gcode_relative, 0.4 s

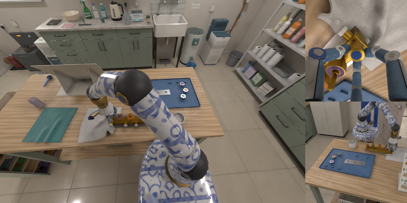R 372 395 939, -1 0 -100, 97 22 -1, 22, tips 0 -20 144, 12 17 143, -13 10 144. Base. Head -4 54. Camera 13 145 1588, 59 -4 -81, -7 -100 0

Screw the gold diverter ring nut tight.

G91 G1 X0.1 Y0.2 Z0.4 A0.1 B-0.2 C-6.1 S0.0
M100 (thumb) -1.0 -2.3 4.9
M100 (index) 12.1 -0.5 16.1
M100 (middle) 1.5 7.2 4.4
M100 (base) 0.0 -0.1 -0.1
